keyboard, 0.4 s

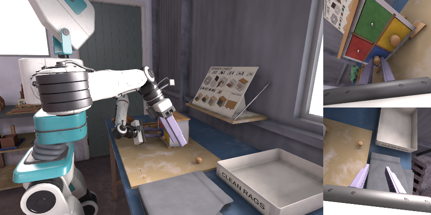R 59 265 633, 47 88 3, 36 -15 -92, 55. L -28 395 1054, 73 27 63, 23 78 -59, 25. Base. Camera 448, 0 22 98, 100 0 0

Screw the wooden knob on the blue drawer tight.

L> w1 k1 z15
